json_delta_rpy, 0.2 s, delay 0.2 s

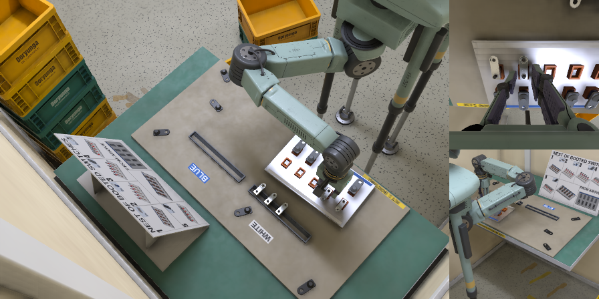R 579 182 54, 0 0 -100, 2 -100 0, 29. Base. Camera 1084 375 1376, -27 -35 -90, -68 73 -8

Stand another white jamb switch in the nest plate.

{"arm": {"position": {"x": 1.9, "y": -0.4, "z": 16.6}}}
